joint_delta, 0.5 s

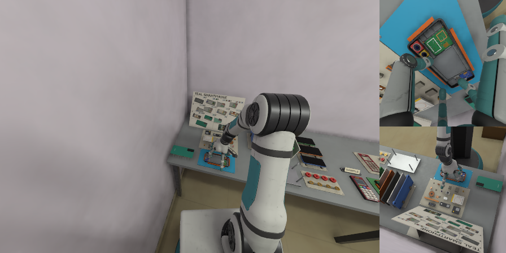R joints 8 27 119 17 34 -96, 525 -22 34, 5 16 -99, 27 95 17, 72, tips 0 -44 147, 113 -36 129, 26 35 146, -26 35 146, -111 -36 131. Torso joints 632. Base. Camera 25 184 780, 73 -2 -69, -3 -100 0

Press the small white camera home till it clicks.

R501489501499511502501t500500500i500500499m500500500r500500500l498500498 B500500500
